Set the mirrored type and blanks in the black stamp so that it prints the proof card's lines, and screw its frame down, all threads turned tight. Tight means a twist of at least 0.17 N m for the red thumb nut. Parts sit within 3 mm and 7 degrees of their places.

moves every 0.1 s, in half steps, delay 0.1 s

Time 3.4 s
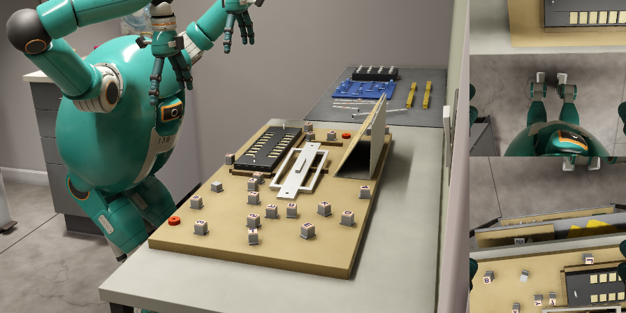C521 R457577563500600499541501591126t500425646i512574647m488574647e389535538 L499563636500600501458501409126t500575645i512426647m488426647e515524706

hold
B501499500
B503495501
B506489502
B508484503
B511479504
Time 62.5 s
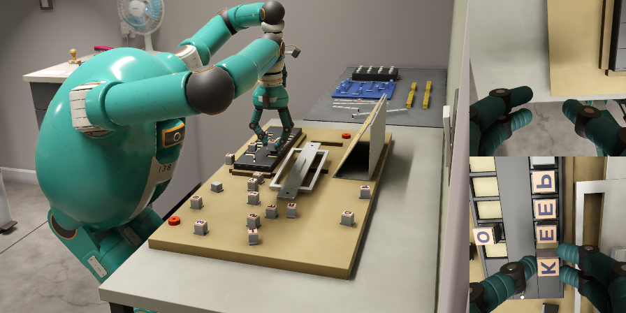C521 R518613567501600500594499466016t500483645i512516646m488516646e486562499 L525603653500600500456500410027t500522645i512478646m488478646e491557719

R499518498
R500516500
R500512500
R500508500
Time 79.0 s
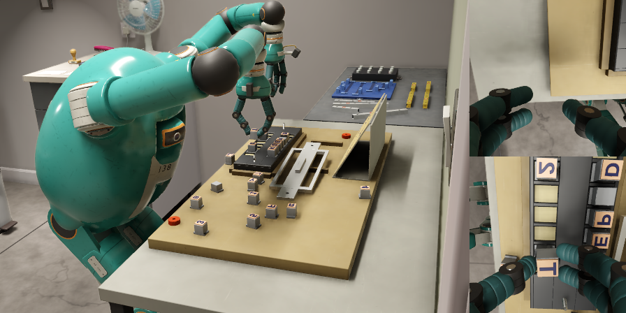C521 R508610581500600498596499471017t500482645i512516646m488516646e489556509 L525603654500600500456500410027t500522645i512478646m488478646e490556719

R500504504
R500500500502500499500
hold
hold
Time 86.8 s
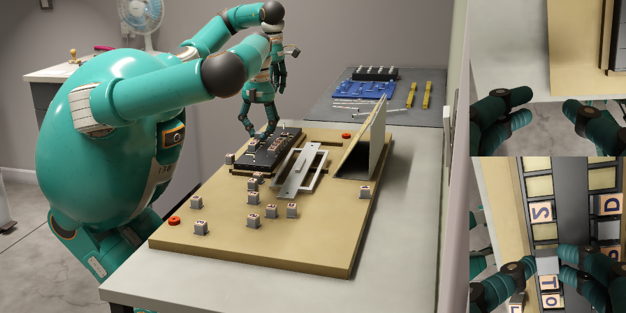C521 R510615589498600503591503459016t500483645i512516646m488516647e492560514 L525603653500600500456500410027t500522645i512478646m488478646e490557719

R499514498i500499499
R500512500t500502500i500499500
R500508500t500502499i500498499
R500506500t500504499i500497499m500496499
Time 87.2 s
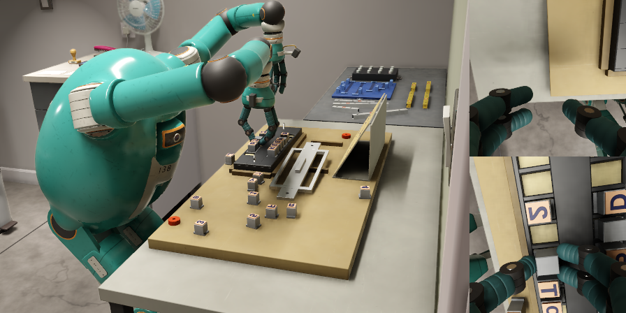C521 R510618589498600504591503458017t500482645i512516646m488516646e492561514 L525603653500600500456500410027t500522645i512478646m488478646e490557719

R500502500m500497499
hold
Rm500497499
Rt500503499i500498500
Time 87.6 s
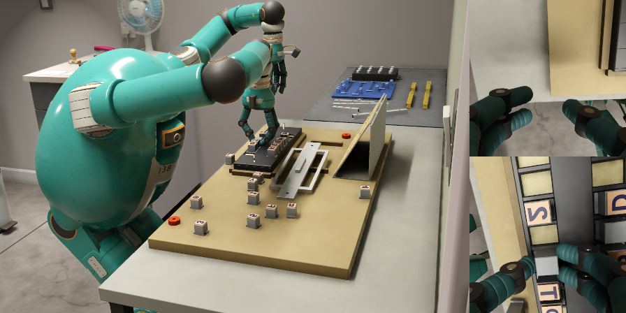C521 R510618589498600504591503458016t500483645i512516646m488515646e492561514 L525603653500600500456500410027t500522645i512478646m488478646e490557719

Rt500501500i500499500m500499500
Rt500499500i500501500m500501500
Rt500498500i500502500m500502500
Rt500497500i500504500m500504500
R500500500t500497500
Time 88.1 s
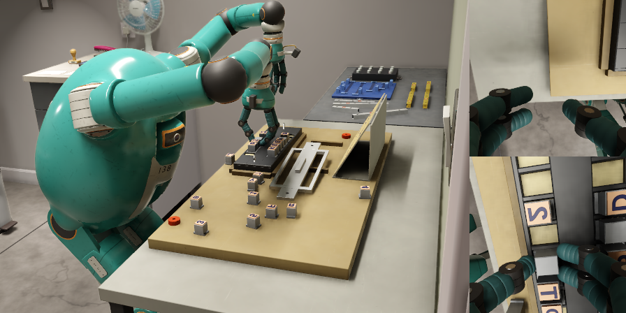C521 R510618589498600504591503458018t500481646i512517646m488516646e492561514 L525603653500600500456500410027t500522645i512478646m488478646e490557719

hold
Rm500503501
Rm500503501
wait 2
R501482497500504500500t500497500i500503500m500506500
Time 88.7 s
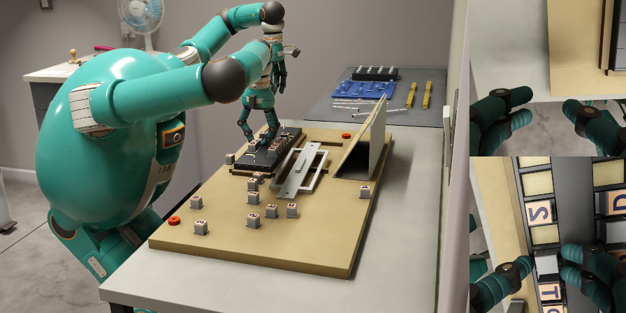C521 R510618589498600504591503458024t500478646i512520646m488519646e492561514 L525603653500600500456500410027t500522645i512478646m488478646e490557719

R503464486500510500500m500507500
R507458452500524500500m500503500
R511464414498538501500
R514474386497548502500i500501500m500499500
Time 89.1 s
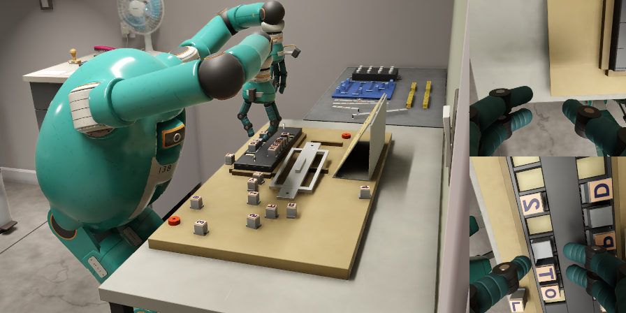C521 R511612582499600504585503447031t500476646i512523646m488525647e488557506 L525603654500600500456500410027t500522645i512478646m488478646e490557719

R515484376497552502500e446488416
R515494376497552502500e440490418
R515496376497552502500
R517498375497554502500
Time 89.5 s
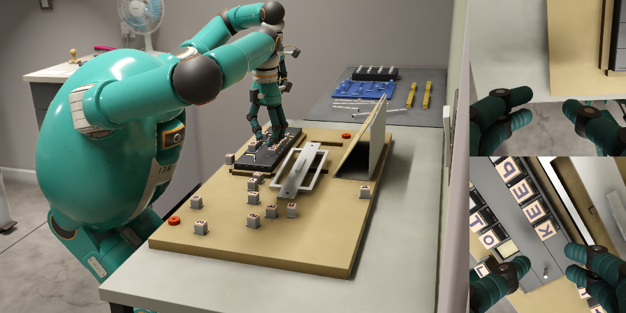C521 R515608559499600503563503422031t500475646i512523646m488524647e479556492 L525603653500600500456500410027t500522645i512478646m488478646e490557719

R517502375496554500500
R517502375496552500500
R515504376497552499500
R517506375497552499500e447502463
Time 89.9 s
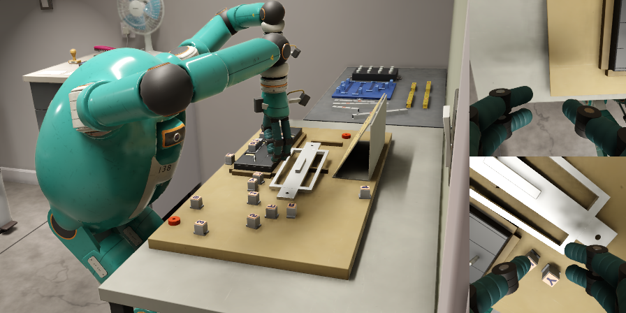C521 R519608533499600501528502404031t500475646i512523646m488524647e466557478 L525603653500600500456500410027t500522645i512478646m488478646e490557719

R515510376497552499500e452500469
R515518383497550499500
R513528394497546499500
R508536428498532501500
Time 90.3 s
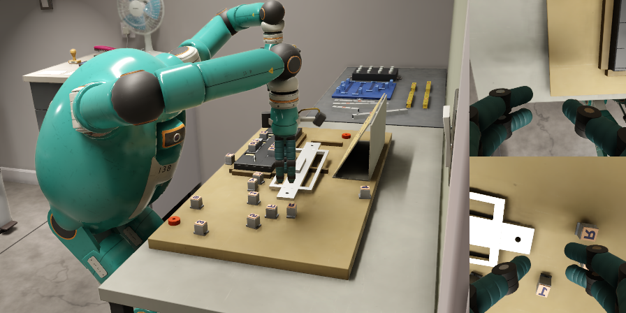C521 R523611504500600501485501401031t500475646i512523646m488524647e455559470 L525603653500600500456500410027t500522645i512478646m488478646e490557719

R505536463498520501500
R502524489
hold
hold
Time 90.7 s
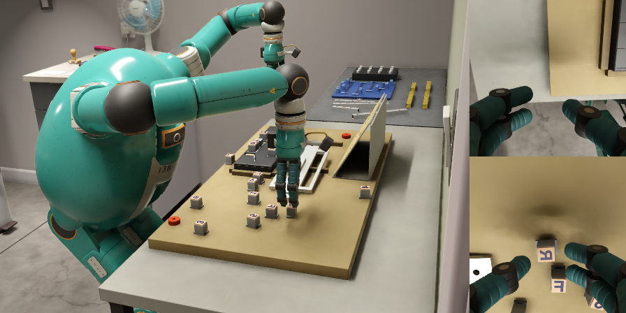C521 R524617496500600500472500404031t500475646i512523646m488524647e454561469 L525603653500600500456500410027t500522645i512478646m488478646e490557719

hold
R501514502t500505500i500496500m500496500
R502528503i500495500m500495500
R499530503t500505500m500495500
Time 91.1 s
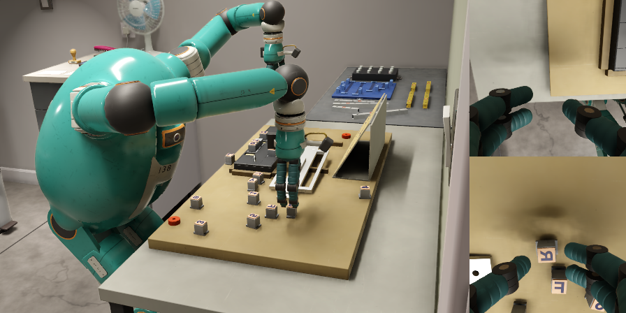C521 R524618496500600500473500404030t500476646i512523646m488523647e454562469 L525603653500600500456500410027t500522645i512478646m488478646e490557719

R500522500t500504500i500495500m500495500
R500512500t500503499i500498500m500498500
R500506500t500505498i500497499m500497499
Rt500502500i500499500m500499500
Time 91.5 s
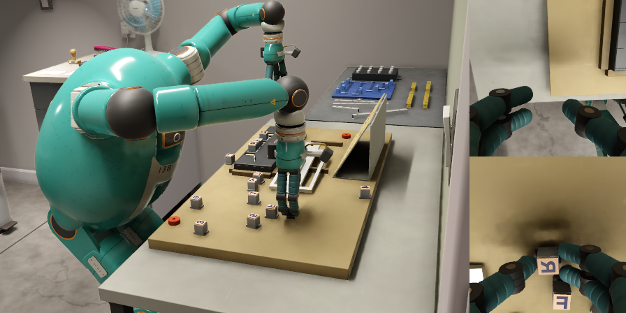C521 R524623496500600500473500404019t500482646i512517647m488518647e454564468 L525603653500600500456500410027t500522645i512478646m488478646e490557719

R500502500t500504499i500497499m500497499
hold
Rm500497499
R500498500i500497499
R500480500500498500500
R502460506499492498500
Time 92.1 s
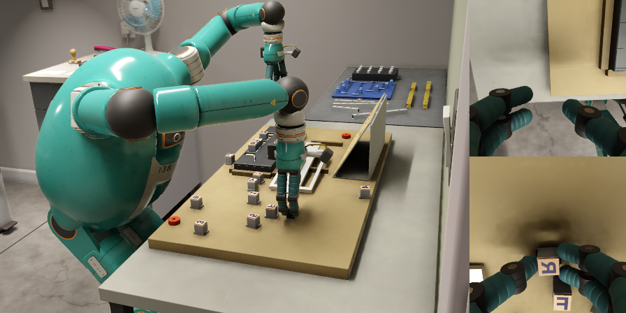C521 R524623497500600500473500404016t500484645i512517646m488517646e454564468 L525603653500600500456500410027t500522645i512478646m488478646e490557719

R503438531500478500500
R506430561500464500500e524466523
R509446592500456500500
R509472613500452500500
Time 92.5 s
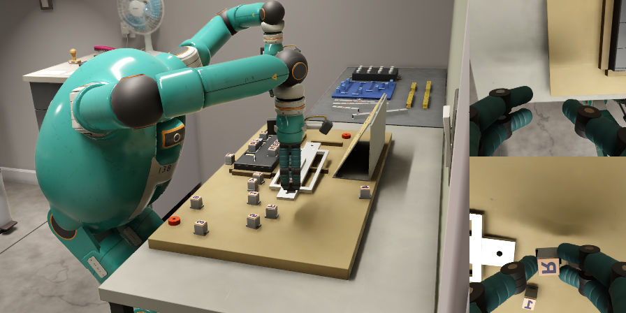C521 R525609508500600500496500400016t500484645i512517646m488517646e459558473 L525603653500600500456500410027t500522645i512478646m488478646e491557719

R511492624501450502500
R511498624501452502500
R510500627501452502500e563494557
R509500625500452500500e564494566
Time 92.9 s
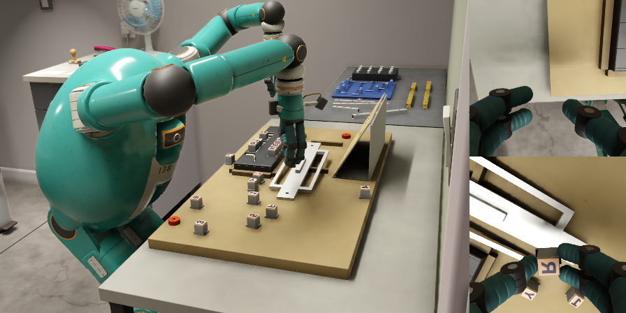C521 R526608531499600499528500404016t500484645i512517646m488517646e469557480 L525603653500600500456500410027t500522645i512478646m488478646e491557719

R510500627502452499500e564498573
R511502624503452501500e560500578
R511498624503452501500
R511500624502452499500
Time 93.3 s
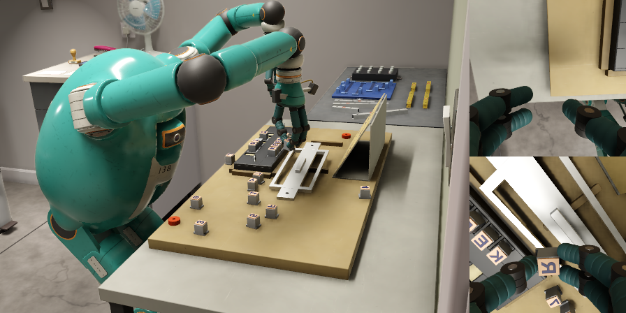C521 R528608558499600499560500420016t500484645i512517646m488517646e482556496 L525603653500600500456500410027t500522645i512478646m488478646e491557719

R511498624502452499500
R511500624502452499500
R511504619502454499500e531504604
R510506608502458499500e523500602
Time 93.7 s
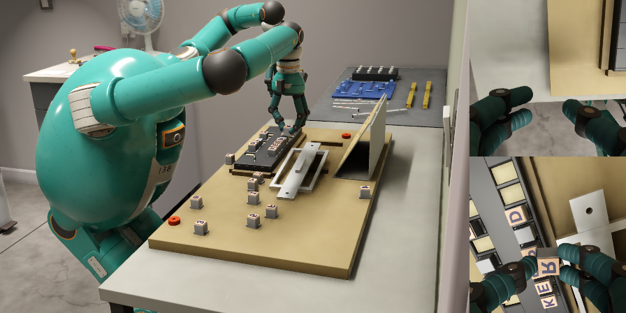C521 R530608588499600499587501450016t500484645i512517646m488517646e494558523 L525603653500600500456500410027t500522645i512478646m488478646e491557719

R506512579502470499500
R504518547502482499500
R503514519502490499500
hold
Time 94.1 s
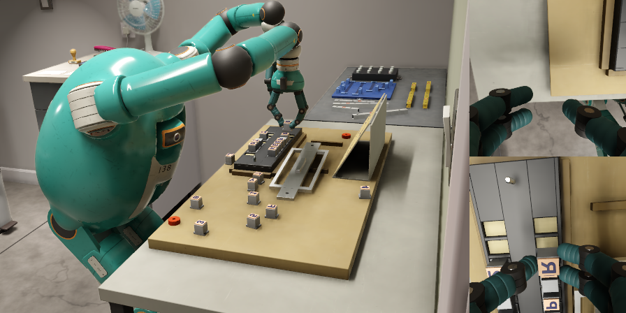C521 R531611600498600499593501464016t500484645i512517646m488517646e496559534 L525603653500600500456500410027t500522645i512478646m488478646e491557719

R500500500500500500500
hold
hold
R499508498
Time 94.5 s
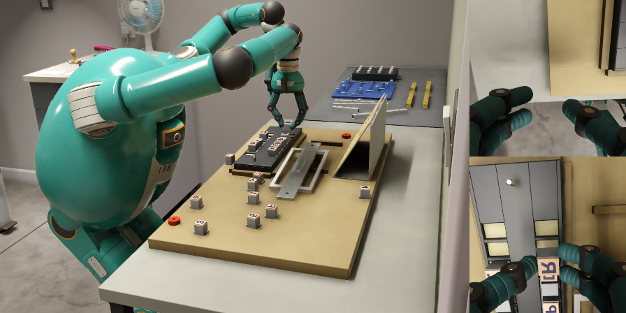C521 R531611600498600499594501465016t500484645i512517646m488517646e496559535 L525603653500600500456500410027t500522645i512478646m488478646e490557719

R497516499
R497520499
R497518499
R499516498
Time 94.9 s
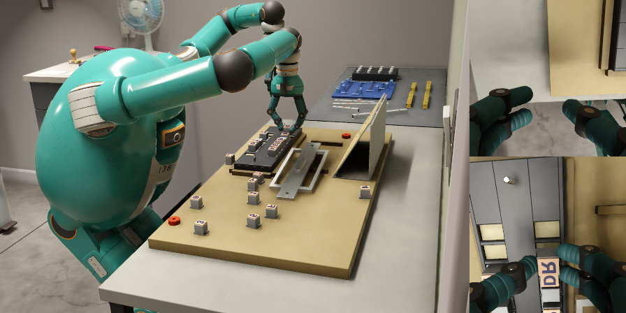C521 R530614600499600499594501465016t500484645i512517646m488517646e496561534 L525603653500600500456500410027t500522645i512478646m488478646e490557719

R500514500502500499500
R500512500
R500508500
hold
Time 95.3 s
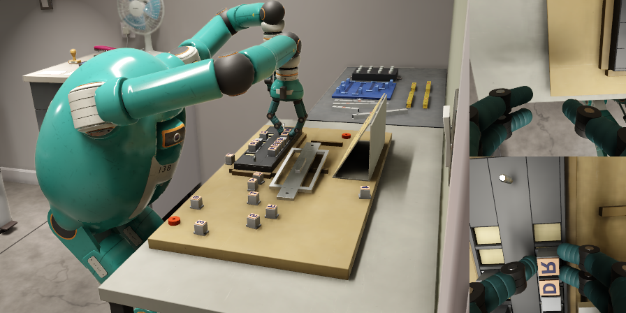C521 R530617600499600500594501465016t500484645i512517646m488517646e497563533 L525603653500600500456500410027t500522645i512478646m488478646e490557719

hold
Rt500502500i500499500m500499500
Rt500501500i500499500m500499500
Rt500499500i500502500m500502500
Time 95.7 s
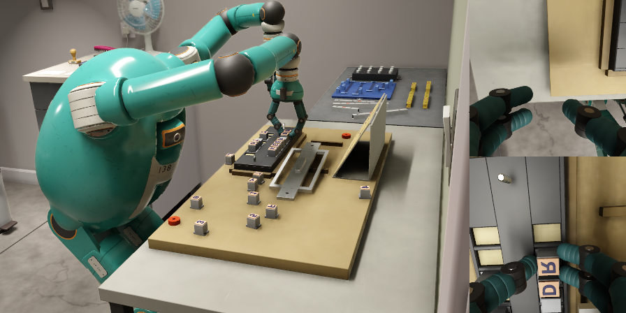C521 R530617600499600500594501465017t500483645i512517646m488517646e497563533 L525603653500600500456500410027t500522645i512478646m488478646e490557719

Rt500497500i500503500m500503500
Rt500497500i500503500m500503500
hold
Rt500497500
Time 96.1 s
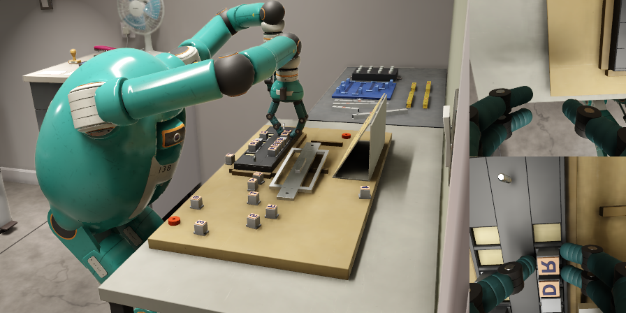C521 R530618600499600500594501465024t500480646i512520646m488520646e497563533 L525603653500600500456500410027t500522645i512478646m488478646e490557719

Ri500501500
hold
Rm500501500
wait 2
R501482497
R501466490
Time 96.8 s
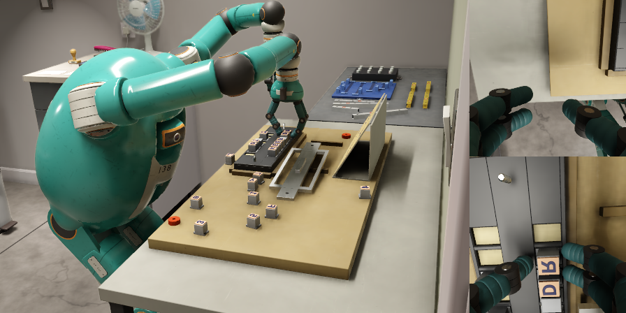C521 R530617600499600500594501465026t500478645i512521646m488521647e497563533 L525603653500600500456500410027t500522645i512478646m488478646e490557719

R504458459502498499500
R509464425504496500500
R511476400506494498500e479494409
R511488388506492498500e473498403
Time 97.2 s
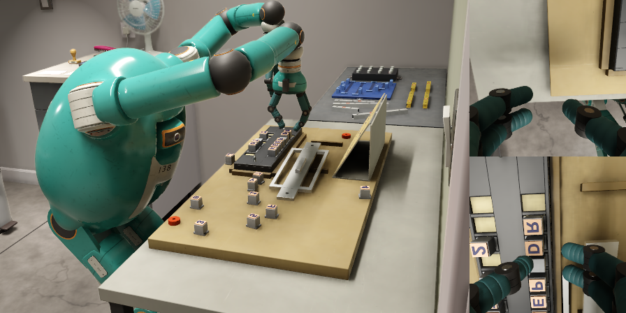C521 R532609586500600503595501468026t500478645i512521646m488521647e494560520 L525603653500600500456500410027t500522645i512478646m488478646e490557719

R512496383504492500500
R518500384504494500500
R525500384505494497500
R532500387505494497500
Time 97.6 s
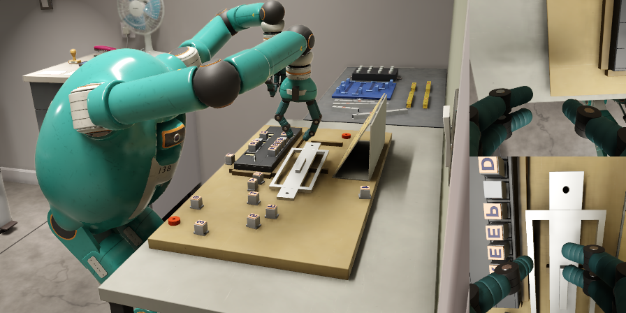C521 R536608565500600507596502472026t500478645i512521646m488521647e489561505 L525603653500600500456500410027t500522645i512478646m488478646e490557719

R540500389503494498500
R546502391503492498500e482506469
R554502396505492497500e491504482
R561502399505494497500
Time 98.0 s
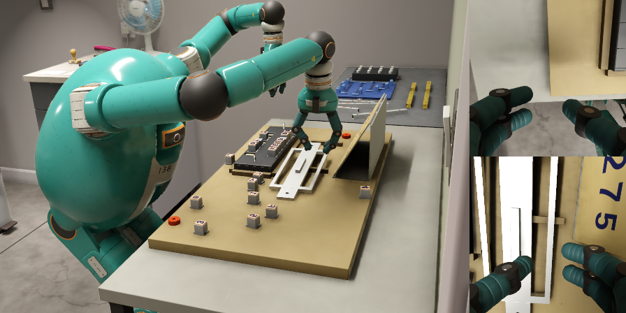C521 R545608541501599511597501477026t500478645i512521646m488521647e483564494 L525603653500600500456500410027t500522645i512478646m488478646e490557719

R565504401505494497500
R565508406503494498500
R562520415502494496500
R553532428502494496500
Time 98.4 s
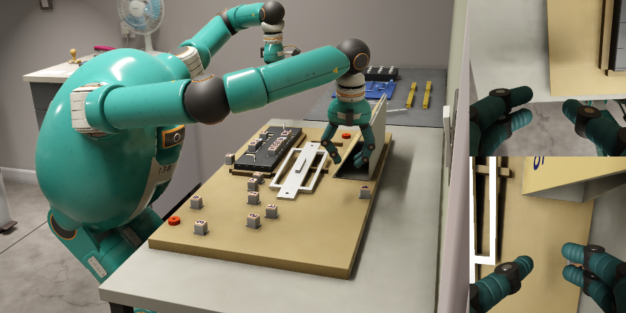C521 R560610519502599516598501482026t500478645i512521646m488521647e487567498 L525603653500600500456500410027t500522645i512478646m488478646e491557719

R535538451501496497500
R516538477501498497500
R505524492
R502508499
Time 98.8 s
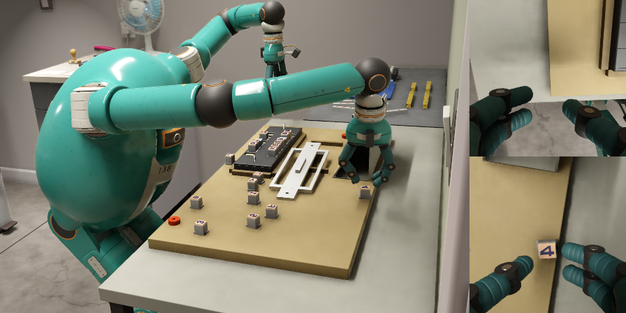C521 R565617513503598518599500484026t500478645i512521646m488521647e490571503 L525603653500600500456500410027t500522645i512478646m488478646e491557719

hold
hold
R500514507498498501500
R498526511
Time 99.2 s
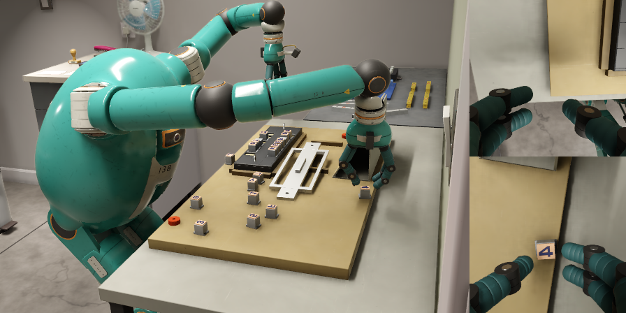C521 R565617513503598517599500485026t500478645i512521646m488521647e489571502 L525603653500600500456500410027t500522645i512478646m488478646e491557719

R499528510
R502518506
R500512504
hold
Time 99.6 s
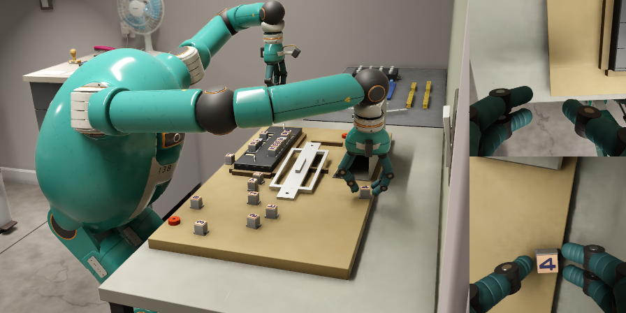C521 R565623515502599517599500485026t500478645i512521646m488521647e489574502 L525603653500600500456500410027t500522645i512478646m488478646e490557719

hold
hold
R501500497t500505500i500495500m500495500
hold
R500502500502500499500t500502500i500499500m500498500
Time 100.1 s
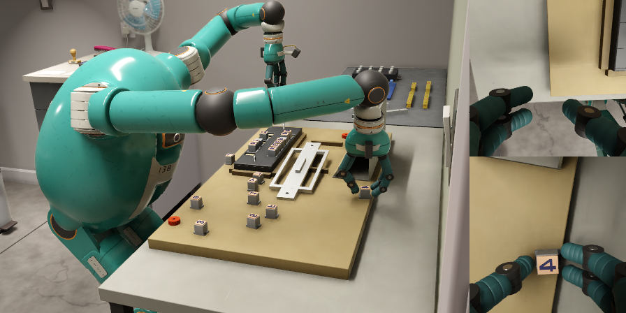C521 R565623514502599517599500485022t500480645i512519646m488519647e489574502 L525603653500600500456500410027t500522645i512478646m488478646e490557719

Rt500504499i500498499m500497499
Rt500505498i500497499m500497499
hold
R500496500t500503499
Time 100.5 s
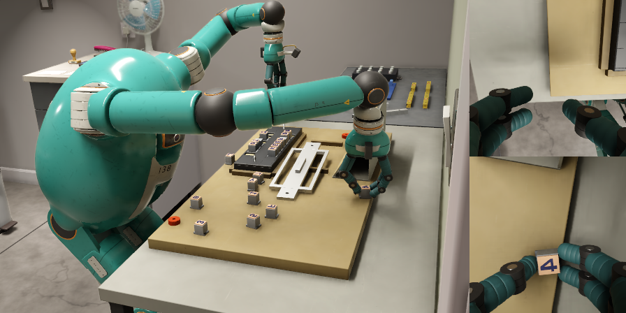C521 R565623514503598517599500485016t500484645i512517646m488517646e489575501 L525603653500600500456500410027t500522645i512478646m488478646e490557719

R500480500500494500500i500497499m500497499
R498462504497484499500
R479444523494458494500e491464487
R459436543490432492500e474460467
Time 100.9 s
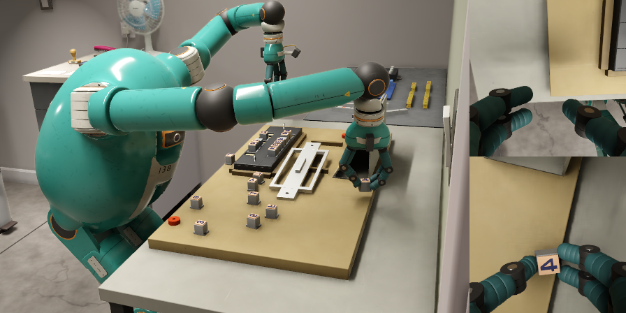C521 R564616516502599516600498500016t500483645i512517646m488517646e489570501 L525603653500600500456500410027t500522645i512478646m488478646e490557719

R435450558490418492500e469468456
R425470572490412492500
R418486579490408495500
R415494586491406497500
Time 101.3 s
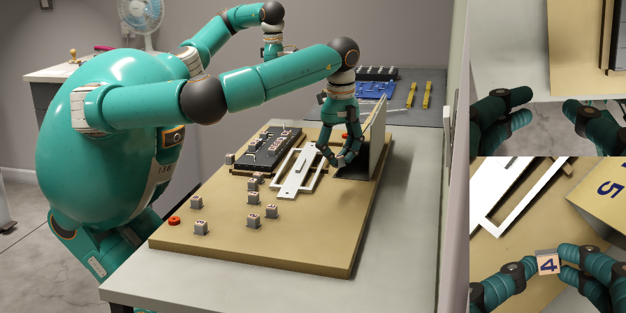C521 R550608528501600509585495553016t500483645i512517646m488517646e483566494 L525603653500600500456500410027t500522645i512478646m488478646e490557719

R418500591493406500500e495494496
R423500595493404500500
R430498602492404503500
R437500605493404504500
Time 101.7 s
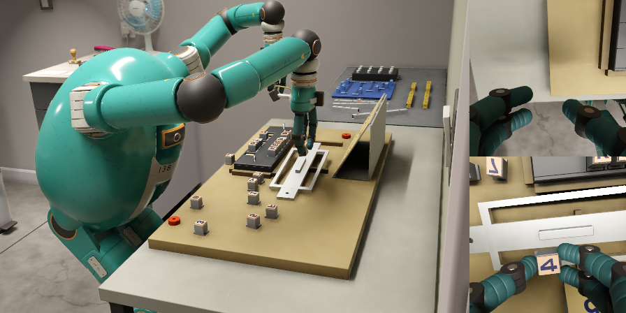C521 R533608547499600501530500595016t500483645i512517646m488517646e482564492 L525603653500600500456500410027t500522645i512478646m488478646e490556719

R446500609494406506500e537496562
R452500610495406508500e535472573
R457500614494406509500e535470587
R461500613495406510500e532474601
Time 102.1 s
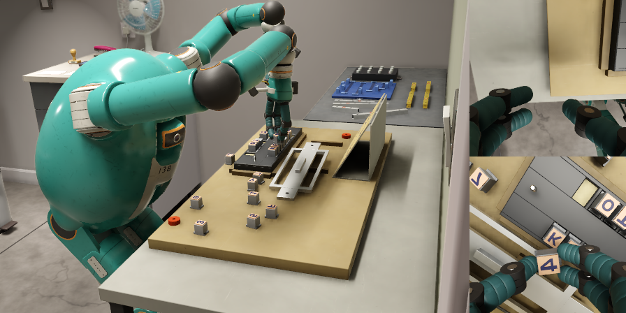C521 R521608569496600493461505592016t500483645i512517646m488517646e489562505 L525603653500600500456500410027t500522645i512478646m488478646e491557719

R465504608496410512500e526478600
R469506599499418513500e519488592
R477510575499438510500
R486520545500460507500
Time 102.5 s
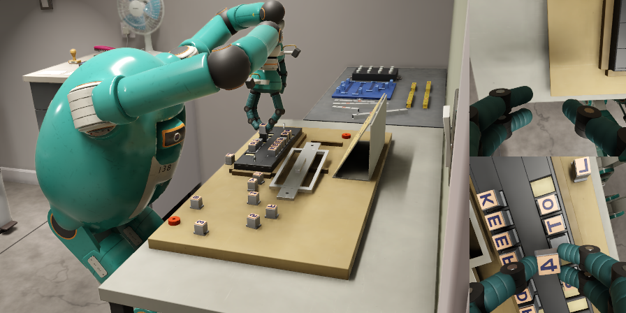C521 R514609591493599485414502551016t500483645i512517646m488517646e494557526 L525603653500600500456500410027t500522645i512478646m488478646e490556719

R494512520501480502500
hold
R500500500
hold
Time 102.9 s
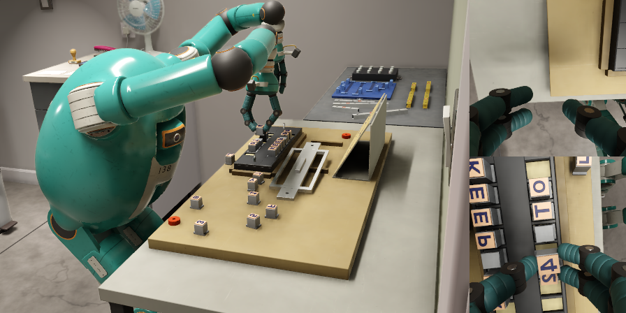C521 R512611595493598484408500539016t500483645i512517646m488517646e496559532 L525603653500600500456500410027t500522645i512478646m488478646e491557719

hold
R502508499501502502500
R503518498
R503520498501502502500
R502518499502502503500
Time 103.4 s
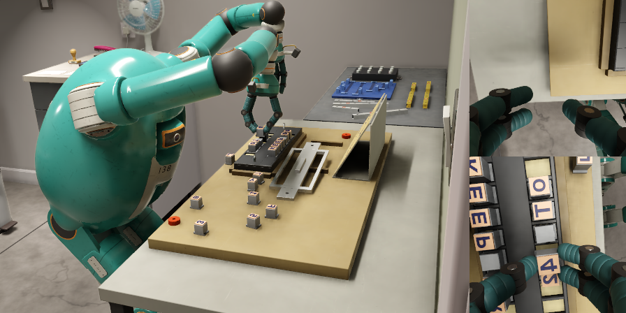C521 R513614595492599485408499540016t500483645i512517646m488517646e496561532 L525603653500600500456500410027t500522645i512478646m488478646e490557719

R502516499
R502516499
R502514499
R500512500t500502500m500498500
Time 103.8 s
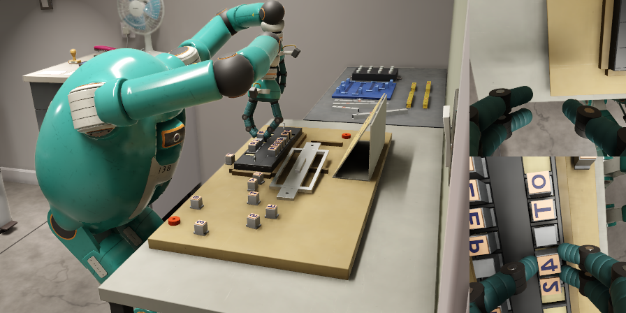C521 R513616595491599486409498541016t500484645i512517646m488517646e496563531 L525603653500600500456500410027t500522645i512478646m488478646e490557719

hold
Rm500497499
Rt500502499
hold
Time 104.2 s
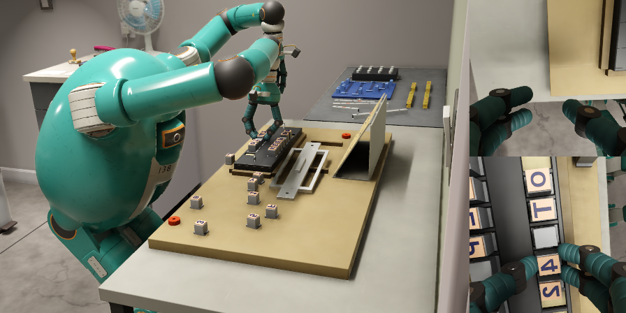C521 R513618595491599486409497541016t500484645i512517646m488517646e497564531 L525603653500600500456500410027t500522645i512478646m488478646e490557719

hold
Rt500501500i500498500m500498500
Rt500500501i500500501m500500501
R502500499t500498500i500502500m500502500
